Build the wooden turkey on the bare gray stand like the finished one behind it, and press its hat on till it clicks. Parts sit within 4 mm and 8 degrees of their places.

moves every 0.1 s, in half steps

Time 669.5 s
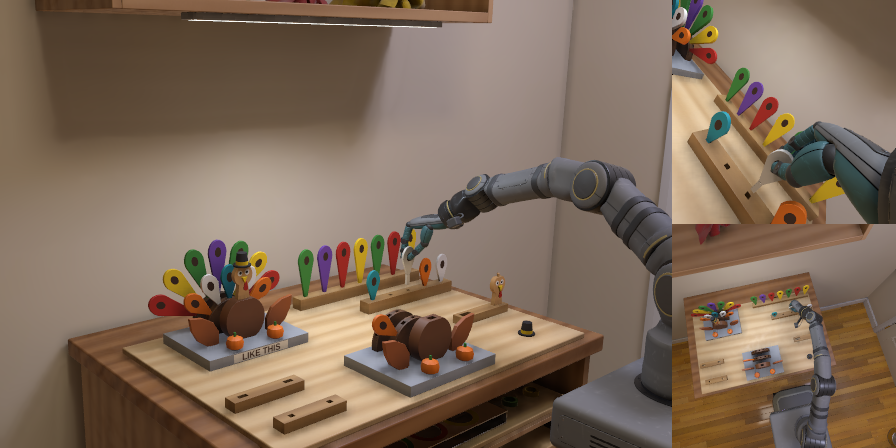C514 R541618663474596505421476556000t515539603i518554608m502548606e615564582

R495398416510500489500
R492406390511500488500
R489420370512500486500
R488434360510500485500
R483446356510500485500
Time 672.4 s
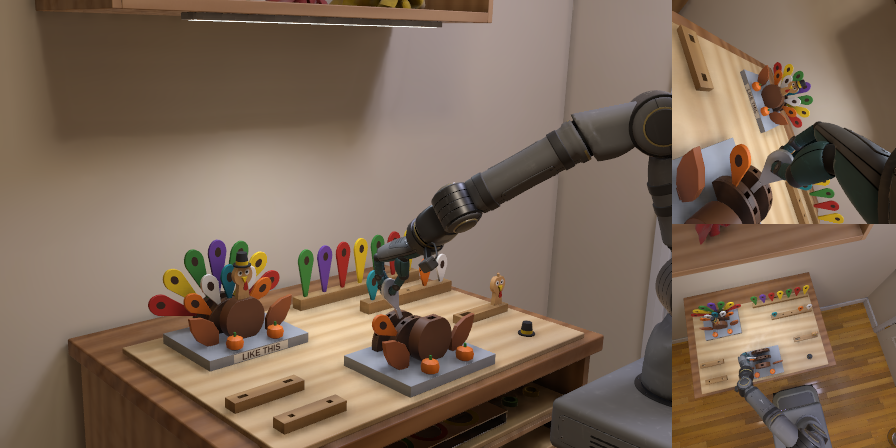C514 R525609570506594533415488551000t515539603i518554608m502548606e615531530

hold
hold
R504500502496500498500
R504502505492498498500
R506504505488498498500
R507506508489498499500
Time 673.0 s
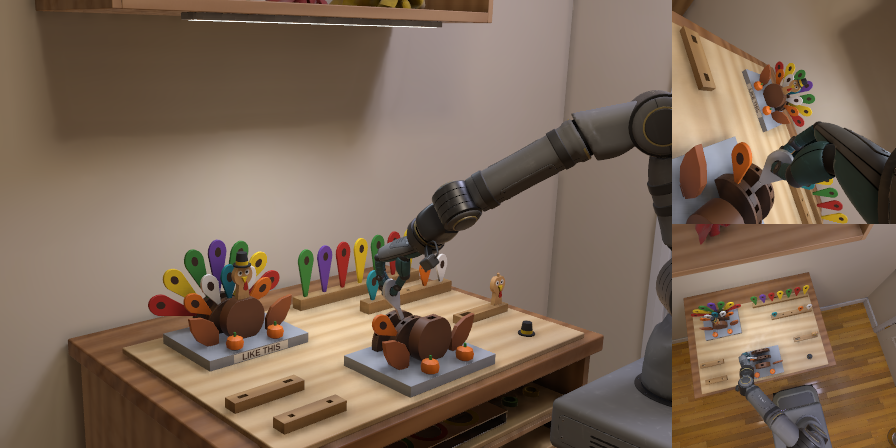C514 R525609570507595530414490551000t515539603i518554608m502548606e615531531

R505508507493498501500
R505510507
R506512505
R506514505
R506512505
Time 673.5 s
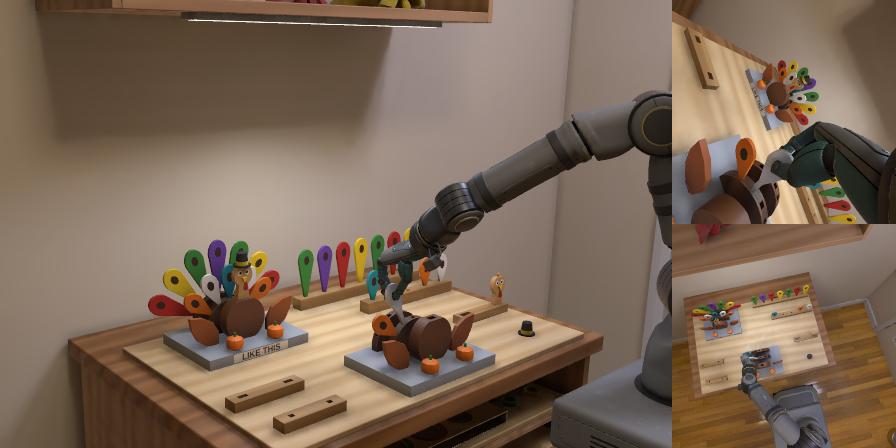C514 R527611571506596527414492550000t515539603i518554608m502548606e615531531

R504512505
R506512505
R506512505
R505512507
R503512506
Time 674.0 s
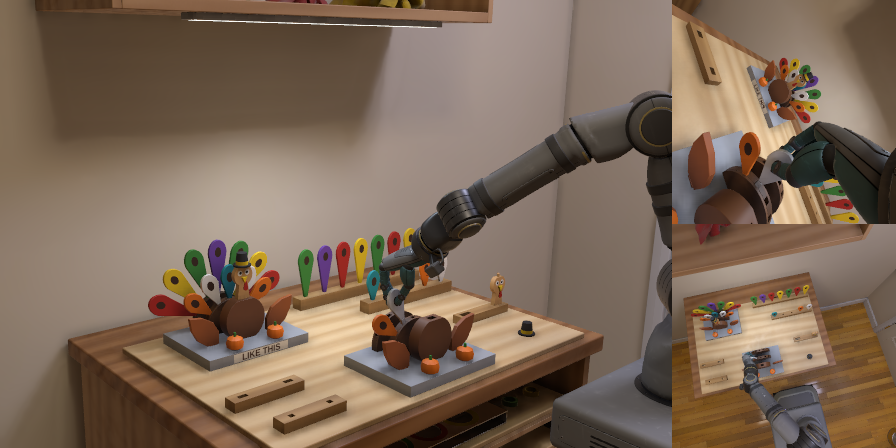C514 R528614572506596527414492550000t515539603i518554608m502548606e615532531

R504512505
R504508505
hold
hold
hold
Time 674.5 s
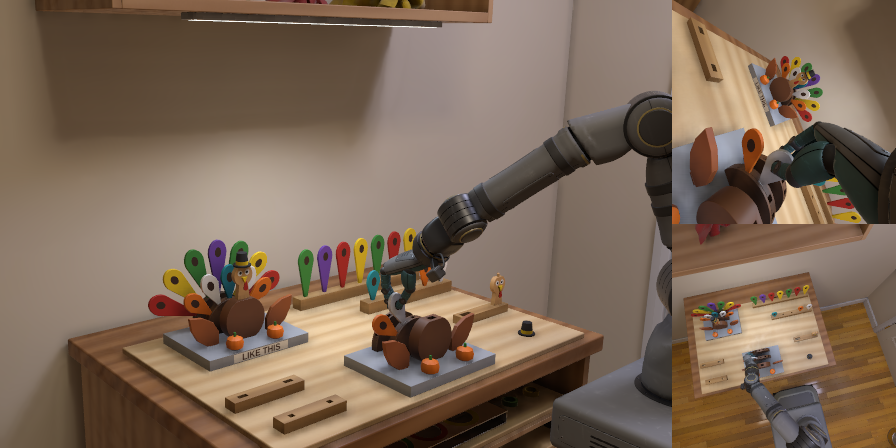C514 R528616573506596527414492550000t515539603i518554608m502548606e614532531

Rt500502499i500492498m501492496
Rt500501499i500496499m501496498
Rt500501500i500501500m500501500
Rt500502499i500503500
Rt500501499i500503500m500503500
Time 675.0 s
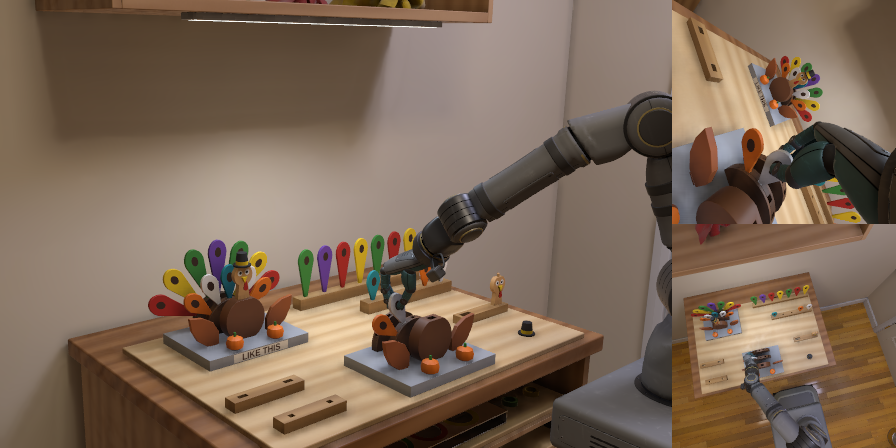C514 R528616573506596527414492550003t515536603i519554608m502549606e614532531

R500496500t500499500i500503500m500503500
R497484496t499497500i499504500m500504500
R493468492t498488501i499506499m500508500
R488452489t498488501i499503498m501506499
R484442492t498490501i500500498
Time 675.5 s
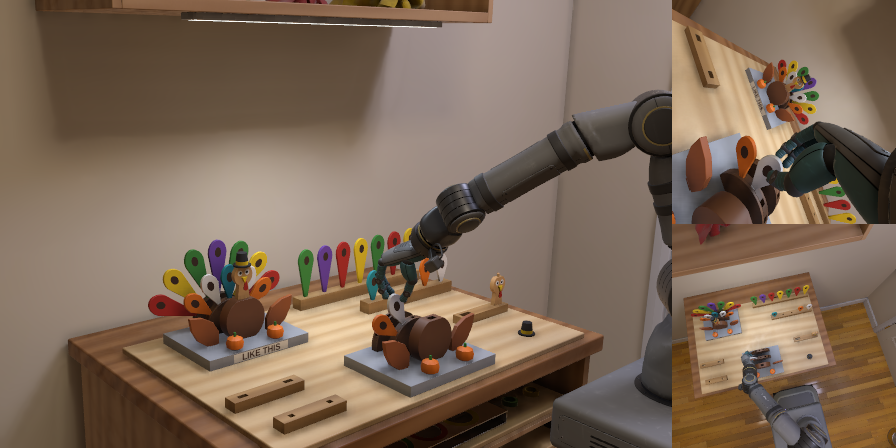C514 R527610571506596527414492550020t513526604i518560606m502557606e616531531

R483442516t499494501i500498499
R483446545i500498500m501500500
R483458588499500502500t500498500
R483472622500500504500i500499500
R485486646
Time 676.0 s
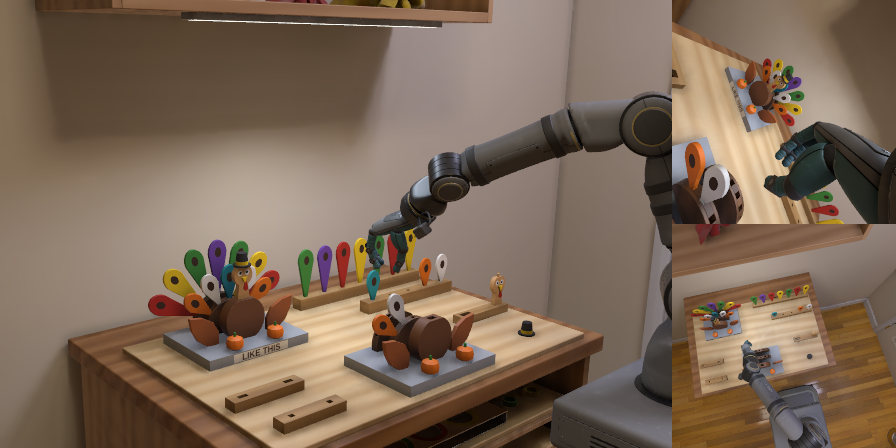C514 R523601582506596526414491550023t513522604i518558606m504558605e614532534

R488500656502502505500
R491510658
R493520659502502505500
R494528657502500505500
R495536656502500505500
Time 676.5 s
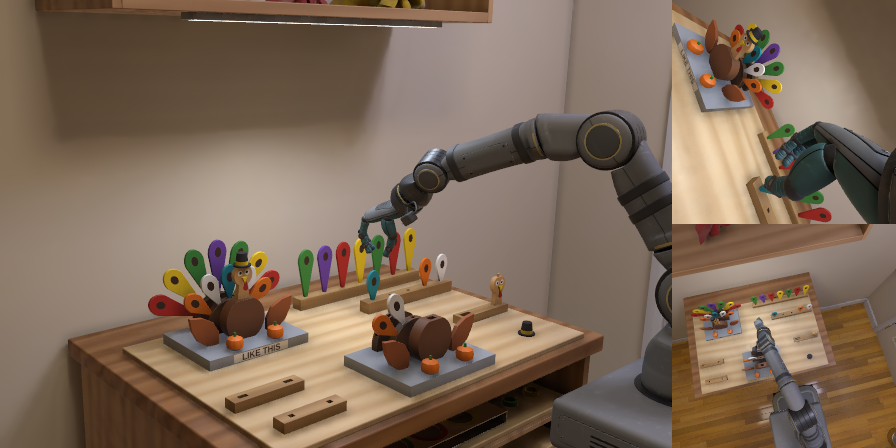C514 R520604619503596527415488551023t513522604i518557606m504558605e605540550

R496548649502500505500
R499560640502500505500
R502570612
R503576581
R504574545501500503500
